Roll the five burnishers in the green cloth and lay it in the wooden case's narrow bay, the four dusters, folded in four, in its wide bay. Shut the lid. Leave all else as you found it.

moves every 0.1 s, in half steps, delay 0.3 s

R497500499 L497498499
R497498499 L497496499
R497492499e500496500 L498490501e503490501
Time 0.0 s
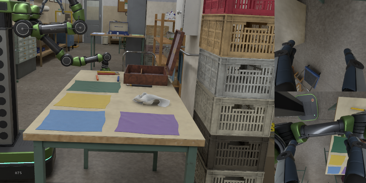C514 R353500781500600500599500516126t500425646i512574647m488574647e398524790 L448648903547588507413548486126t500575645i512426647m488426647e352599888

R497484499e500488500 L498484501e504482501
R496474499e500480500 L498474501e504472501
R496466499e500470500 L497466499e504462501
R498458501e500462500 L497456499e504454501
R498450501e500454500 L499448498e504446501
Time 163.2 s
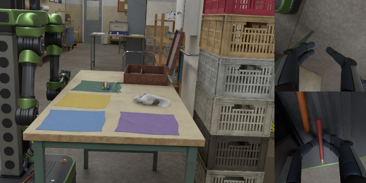C514 R341753680501600500598500479012t500486645i512515646m488514646e361634619 L359677850512599497450509586030t500524646i512477647m488477647e362638753

Ri500493498m500493498
hold
Rt500508497
hold
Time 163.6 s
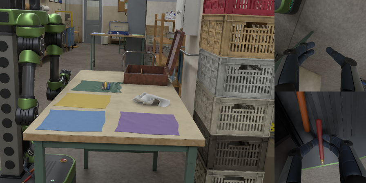C514 R341753680501600500598500479009t500487644i512513646m488513646e361634619 L359677850512599497450509586030t500524646i512477647m488477647e362638753

hold
R502496499
R504490501
R506484500
R507480502
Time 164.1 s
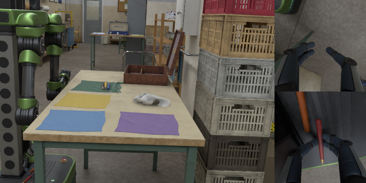C514 R341753680500600500598500479009t500487644i512513646m488513646e361634618 L359677850512599497450509586030t500524646i512477647m488477647e362638753

R509478501
R510476503t500504499i500496499m500496499
R511474502t500495504i500502503m500502503
R509478501t500496504i500501503m500501503
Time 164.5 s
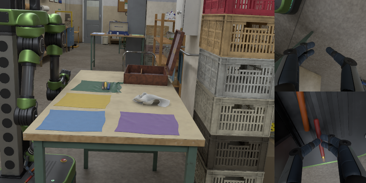C514 R342750680500600500598500479000t500494642i512507644m488507644e360633616 L359677850512599497450509586030t500524646i512477647m488477647e362638753

R506486500t500498503i500500502m500499502
Rt500502501i500496500m500496500
Rt500504501i500496500
R500498500t500503499i500497499m500497499
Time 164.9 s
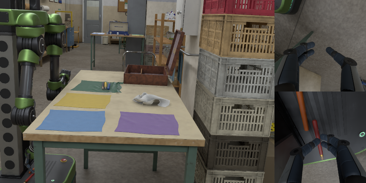C514 R344747680500600500598500479000t500491645i512508647m488508647e358632614 L359677850512599497450509586030t500524646i512477647m488477647e362638753

Rt500507496i500494497m500494497
Rt500510494i500491496m500491496
R499500498t500509496i500493497m500492497
R497502492500498500500t500501499i500500499m500500499
R494502487499496498500t500490501i500511501m500511501
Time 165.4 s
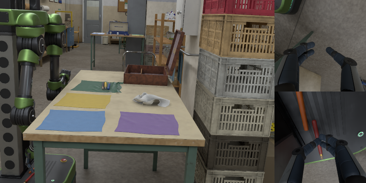C514 R344746680501600500598500479000t500496644i512503645m488503645e358632614 L359677850512599497450509586030t500524646i512477647m488477647e362638753

R492504482499494498500t500484502i500516501m500516501
R490506478499494498500m500515501
R490508476501494497500t500491501
R490508476499494498500
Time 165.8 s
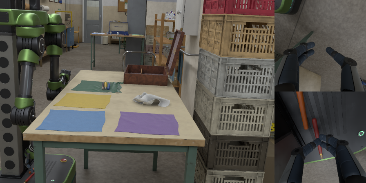C514 R343747679501600500598499480005t500489645i512510646m488510646e359632613 L359677850512599497450509586030t500524646i512477647m488477647e362638753

R491508480499494498500
R493510486
R495512491
R497512497
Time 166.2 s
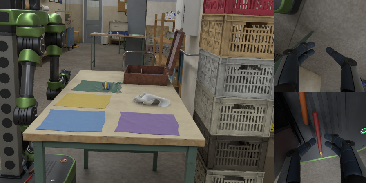C514 R342748675502600500599498484022t500480646i512519646m488519646e362631612 L359677850512599497450509586030t500524646i512477647m488477647e362638753

R496514499
R498514501
R498516501
R498516501
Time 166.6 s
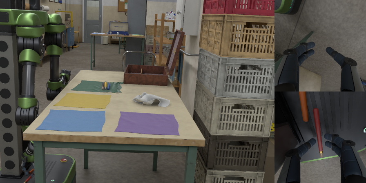C514 R341750674503600500599497485023t500480646i512519646m488520646e364631613 L359677850512599497450509586030t500524646i512477647m488477647e362638753

R498514501
R500510500
hold
hold
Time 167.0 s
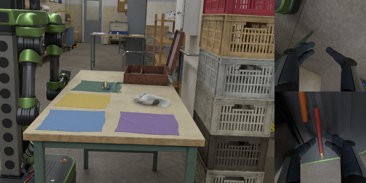C514 R341753674503600500599497485023t500480646i512519646m488520646e364632615 L359677850512599497450509586030t500524646i512477647m488477647e362638753

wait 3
Rt500502500i500499500m500499500
R500502500t500505498i500497499m500497499
Rt500502500i500499500m500499500
Rt500504498i500497499m500497499
Rt500499500i500501500m500501500
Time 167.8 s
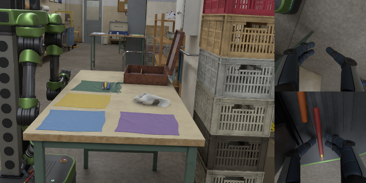C514 R341753674502600500599498485021t500480646i512519646m488519646e364632616 L359677850512599497450509586030t500524646i512477647m488477647e362638753

Rt500503500i500498500m500498500
Rt500505499i500496499m500496499
Rt500508497i500494498m500494498
Rt500507497i500494498m500494498
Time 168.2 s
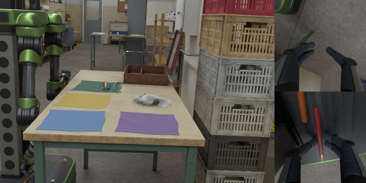C514 R341754674502600500599498485017t500483644i512517646m488518646e364632616 L359677850512599497450509586030t500524646i512477647m488477647e362638753

Ri500494499m500495499
Rt500505499
hold
Rm500495498
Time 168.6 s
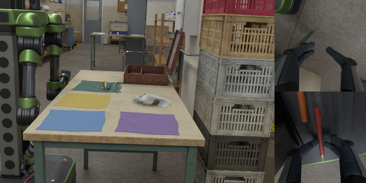C514 R341754674502600500599498485010t500487643i512515645m488515645e364632616 L359677850512599497450509586030t500524646i512477647m488477647e362638753

Rt500506498i500494498m500494498
hold
hold
hold
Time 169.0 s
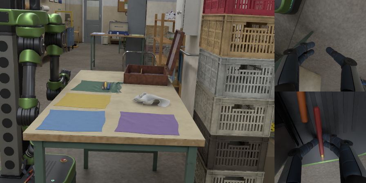C514 R341754675502600500599498485010t500487644i512514646m488514646e364632616 L359677850512599497450509586030t500524646i512477647m488477647e362638753

R500498500
R500496500
R502492499
R504490499
R506488500
R506488500
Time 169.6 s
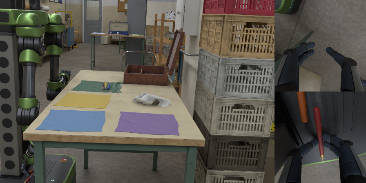C514 R341753675502600500599498485010t500487644i512514646m488514646e364632615 L359677850512599497450509586030t500524646i512477647m488477647e362638753

R505488502
R504490501
R504490501
hold
